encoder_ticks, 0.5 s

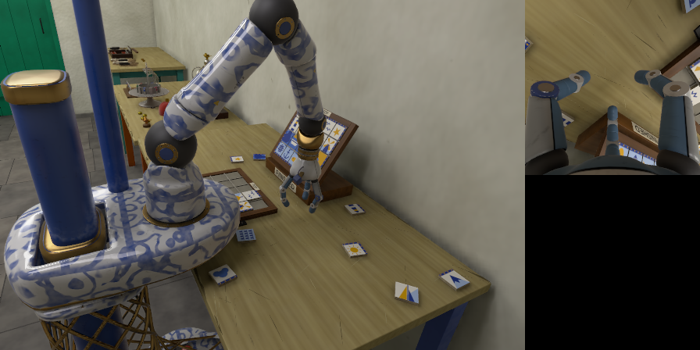R joints 23 34 31 122 -32 34 -71, 434 16 77, -4 -2 -100, -23 97 -1, 72, tips 0 -44 147, 38 22 147, -37 22 146. Torso joints 584. Base. Camera -67 -715 626, 39 79 -47, 90 -43 4
2308,2434,2398,3437,1680,2440,1236,72,0,-44,147,38,22,147,-37,22,146,584,0,0,2048

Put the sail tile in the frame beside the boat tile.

2508,2495,2401,3339,1680,2460,1002,72,0,-45,147,38,22,147,-37,22,146,584,0,0,2048
